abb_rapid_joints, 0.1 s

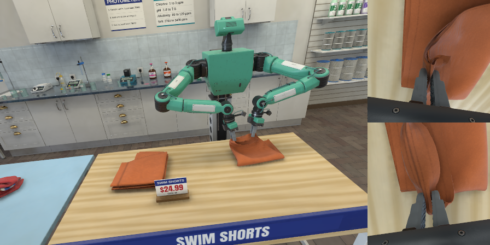R joints 71 40 -95 119 -116 70 -11, 475 -89 101, 11 20 -97, 99 5 13, 11. L joints 82 30 -107 118 65 -64 6, 462 36 104, 12 -20 -97, 99 5 11, 7. Torso joints 708. Base. Camera 1464 -470 741, -90 7 -44, 12 99 -8
T_ROB_R: MoveAbsJ [70.8,39.6,-94.7,118.7,-116.4,70.0,-11.4], vmax, fine, tool0;
T_ROB_R: g_MoveTo 10.7;
T_ROB_L: MoveAbsJ [81.5,30.2,-107.1,117.9,65.1,-63.5,6.4], vmax, fine, tool0;
T_ROB_L: g_MoveTo 6.6;
Set_torso [708.0];
Set_base [0.0,0.0,0.0];

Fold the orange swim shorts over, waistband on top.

T_ROB_R: MoveAbsJ [68.0,40.2,-96.3,120.7,-122.3,68.8,-8.9], vmax, fine, tool0;
T_ROB_R: g_MoveTo 5.4;
T_ROB_L: MoveAbsJ [78.8,29.8,-108.8,120.1,57.7,-63.8,11.1], vmax, fine, tool0;
T_ROB_L: g_MoveTo 4.9;
Set_base [-0.1,0.0,0.0];
